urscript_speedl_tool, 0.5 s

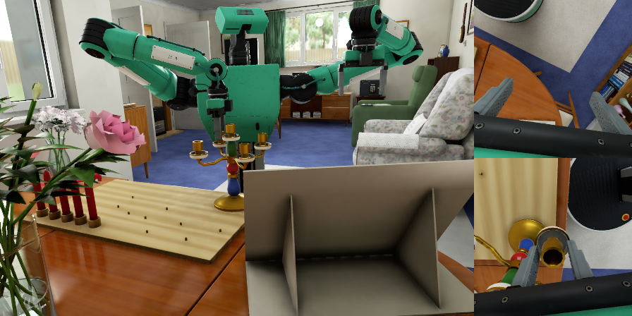R -65 207 1086, 0 100 0, 22 0 98, 40. L 380 83 1042, 0 100 0, 99 0 -10, 110. Base. Camera 427, -1 26 97, 100 5 0

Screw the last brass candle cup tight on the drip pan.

speedl(in_tool([0.001, 0.000, 0.001, 0.01, 0.01, -2.19]), a=5) # right
rq_move(162) # right
speedl(in_tool([0.000, 0.000, 0.000, 0.00, 0.00, 0.00]), a=5) # left
rq_move(0) # left
set_base([0.000, 0.000, 0.000])
